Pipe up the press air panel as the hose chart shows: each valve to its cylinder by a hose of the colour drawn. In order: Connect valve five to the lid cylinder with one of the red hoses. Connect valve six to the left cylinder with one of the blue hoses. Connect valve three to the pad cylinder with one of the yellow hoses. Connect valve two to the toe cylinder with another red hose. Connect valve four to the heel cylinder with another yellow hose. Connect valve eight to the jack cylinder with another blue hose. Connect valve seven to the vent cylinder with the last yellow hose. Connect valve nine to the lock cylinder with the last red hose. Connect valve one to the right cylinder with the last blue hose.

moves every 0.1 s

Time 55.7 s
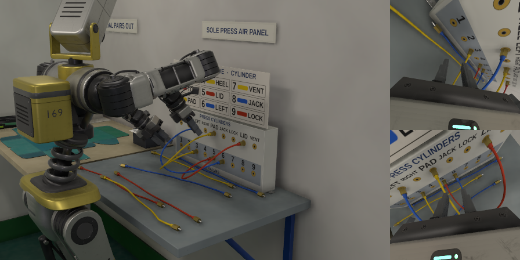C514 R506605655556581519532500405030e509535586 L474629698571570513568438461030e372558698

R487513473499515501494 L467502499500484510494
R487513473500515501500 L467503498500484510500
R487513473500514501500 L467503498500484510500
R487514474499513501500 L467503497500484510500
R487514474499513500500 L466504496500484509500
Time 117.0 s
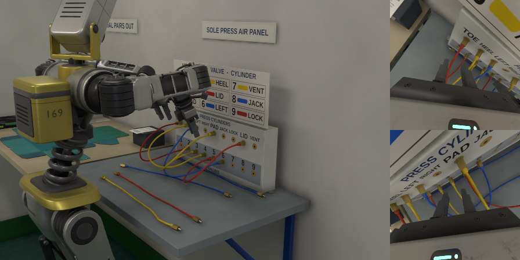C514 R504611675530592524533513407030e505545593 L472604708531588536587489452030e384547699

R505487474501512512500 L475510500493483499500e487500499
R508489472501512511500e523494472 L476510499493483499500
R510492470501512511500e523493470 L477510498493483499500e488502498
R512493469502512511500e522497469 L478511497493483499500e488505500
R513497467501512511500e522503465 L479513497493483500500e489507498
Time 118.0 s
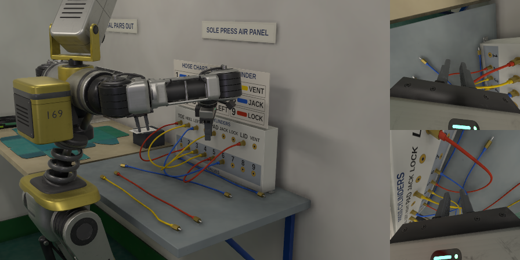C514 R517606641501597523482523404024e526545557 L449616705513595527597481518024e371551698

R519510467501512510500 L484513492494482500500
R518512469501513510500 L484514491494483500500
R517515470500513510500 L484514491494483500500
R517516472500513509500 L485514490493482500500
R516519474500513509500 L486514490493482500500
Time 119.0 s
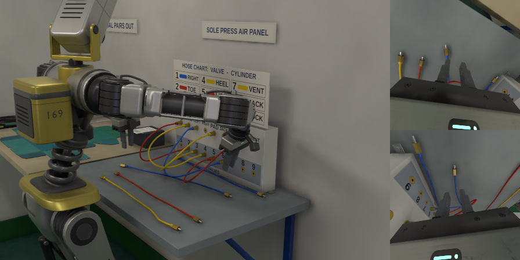C514 R532626614480593530432509427024e527558530 L433631694501600508564493576024e364556697

R504532494499515509500 L489518491494484501500e496501499
R503531498500513508500 L492518493495486500500
R502526501500509505500 L494517496496490500500
R501518501500505502500 L497513498498494500500
R500508501 L500507499
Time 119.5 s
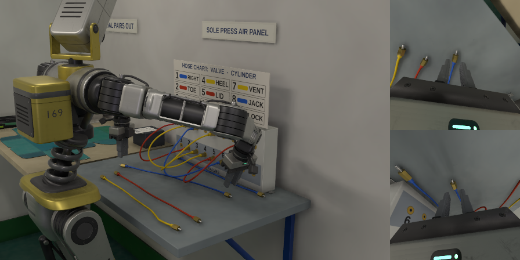C514 R534640613475591534419500442024e526564530 L429640691499600500546500589024e363557696

R500502500
R500500500500500500500
hold
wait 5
R498506502500498500500 L500508501500499499500
R497513504501497500500 L500516501
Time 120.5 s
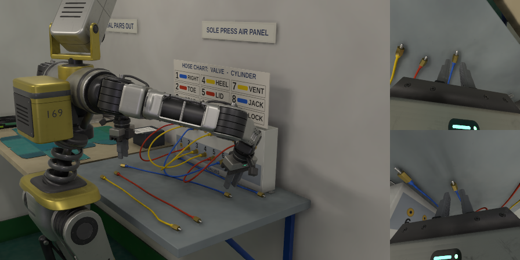C514 R534641613475591534419500441024e526565531 L429641691500600500546500589024e363558696

R496518505501497500500 L500520500
R497518505500497500500 L500520500
R497515503 L500516500
R498510503 L500512500
R500506501 L500506500
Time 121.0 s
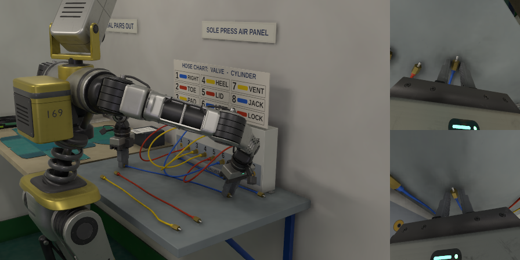C514 R532649616474591533421500438024e525569535 L429651691500600500545500589024e366561696

hold
R500500500 L500500500
R500499500500500500476 L500500500500500499476
hold
hold
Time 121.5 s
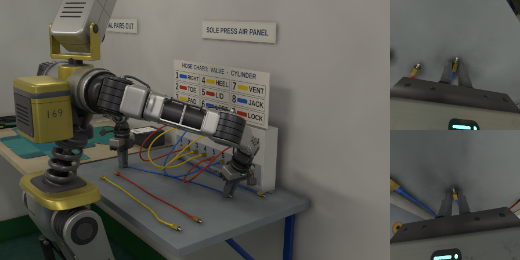C514 R532650616474591533421500438015e525570535 L429651691501600500545499589015e365562696

R500500500
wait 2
R498493499505500504500 L498492499497500495500
R495486496510500508500 L495486496494500489500
R487485489510500508500 L487485490494500488500
R479490483507500506500 L479490483496500492500
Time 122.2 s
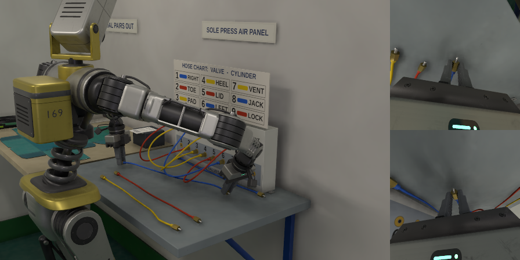C514 R529646614467584542421500438015e524570529 L426647689512599494545500589015e356559694

R471495477504500503500e496493468 L472495477498500496500
R466498473e495490468 L466499473
R464499472 L464500471
R465501472 L465501472
R470506476496500498500 L470506476501500504500
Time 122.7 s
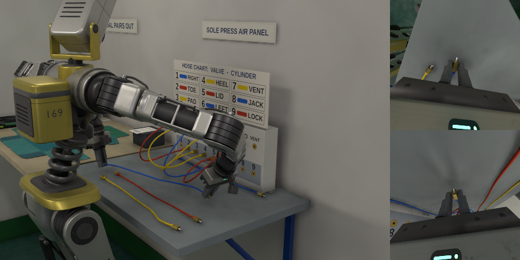C514 R512644600465582545421501438015e521566512 L409646676516598492545499589015e339554685

R476510481493500495500 L476510481503500509500
R485512489491500493500 L485513488505500511500
R491513493491500493510 L492513493505500510510
R496508497494500496509 L497508497504500506509
R499503499
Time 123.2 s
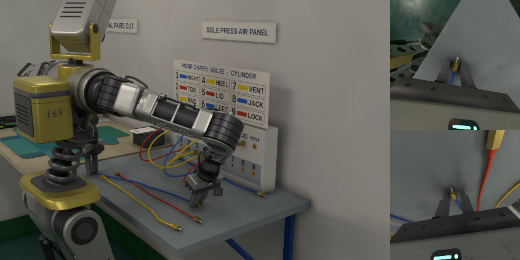C514 R504650594474590534421500438024e521566512 L402651670501600500545499589024e343557688

L500500500500500501500
R500499500499500499500 L500499500500500502500
R499496501494500495500 L501494500503500507500
R499492501489499491500 L502488499505500512500
R500491501486500489500 L503487499507500514500e531508515
